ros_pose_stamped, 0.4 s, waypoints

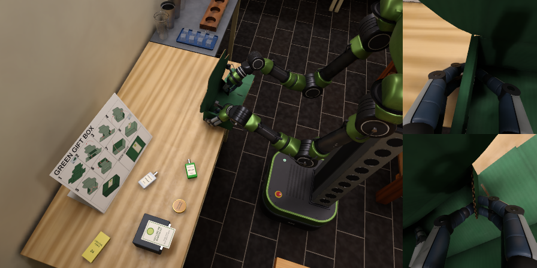R 637 -69 909, 32 -1 -95, -57 -80 -18, 0, tips 0 6 141, 12 21 145, -12 21 145. L 672 127 885, 69 10 -72, 2 -99 -13, 6, tips 0 18 145, 12 -6 146, -12 -5 145. Base. Camera 492 936 2089, 14 -51 -85, -95 -30 3
right_pose: {position: {x: 0.6369, y: -0.0690, z: 0.9093}, orientation: {x: -0.936, y: 0.312, z: -0.154, w: 0.046}}
right_gripper: {position: 0.0000}
right_thumb: {thumb_x: 0.0000, thumb_y: 0.0058, thumb_z: 0.1412}
right_index: {index_x: 0.0115, index_y: 0.0208, index_z: 0.1449}
right_middle: {middle_x: -0.0115, middle_y: 0.0213, middle_z: 0.1452}
left_pose: {position: {x: 0.6719, y: 0.1267, z: 0.8850}, orientation: {x: -0.926, y: 0.016, z: -0.371, w: 0.063}}
left_gripper: {position: 0.0061}
left_thumb: {thumb_x: 0.0000, thumb_y: 0.0177, thumb_z: 0.1447}
left_index: {index_x: 0.0115, index_y: -0.0056, index_z: 0.1457}
left_middle: {middle_x: -0.0115, middle_y: -0.0054, middle_z: 0.1452}
base: {forward: 0.0000, left: 0.0000, turn_left: 0.000}

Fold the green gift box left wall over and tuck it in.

right_pose: {position: {x: 0.6372, y: -0.0690, z: 0.9054}, orientation: {x: -0.936, y: 0.313, z: -0.154, w: 0.047}}
right_thumb: {thumb_x: 0.0000, thumb_y: 0.0205, thumb_z: 0.1316}
right_index: {index_x: 0.0115, index_y: 0.0091, index_z: 0.1411}
right_middle: {middle_x: -0.0115, middle_y: 0.0062, middle_z: 0.1408}
left_pose: {position: {x: 0.6720, y: 0.1267, z: 0.8709}, orientation: {x: -0.908, y: 0.032, z: -0.418, w: 0.022}}
left_gripper: {position: 0.0000}
left_thumb: {thumb_x: 0.0000, thumb_y: 0.0137, thumb_z: 0.1437}
left_index: {index_x: 0.0115, index_y: -0.0026, index_z: 0.1447}
left_middle: {middle_x: -0.0115, middle_y: -0.0027, middle_z: 0.1443}
